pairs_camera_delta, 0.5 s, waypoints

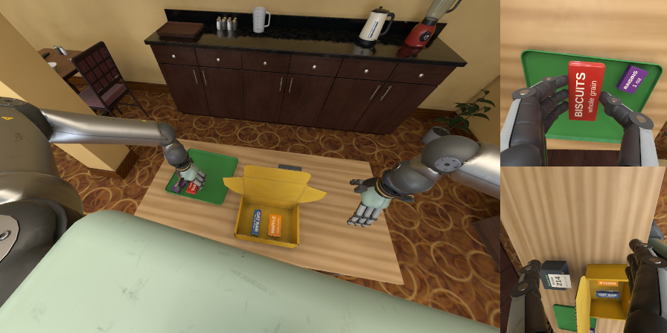R 375 126 593, 2 44 90, -17 89 -43, 126, tips 0 -75 145, 23 74 147, 0 74 147, -23 74 147. L -264 77 789, 1 54 84, -98 -18 13, 43, tips 0 31 145, 23 -29 146, 0 -29 147, -23 -29 147. Base. Head 16 56. Camera 801, 0 -56 -83

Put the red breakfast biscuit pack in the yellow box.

R: position x=+0 y=+0 z=+0 rotation rx=+0.0 ry=+0.0 rz=+0.1 | L: position x=+141 y=+80 z=-104 rotation rx=+0.2 ry=-0.6 rz=-0.8 grip=-15 thumb thumb_x=+0 thumb_y=-20 thumb_z=-6 index index_x=+0 index_y=+11 index_z=-3 middle middle_x=+0 middle_y=+9 middle_z=-2 ring ring_x=+0 ring_y=+12 ring_z=-3 | base forward=+0 left=+0 turn_left=+0.0
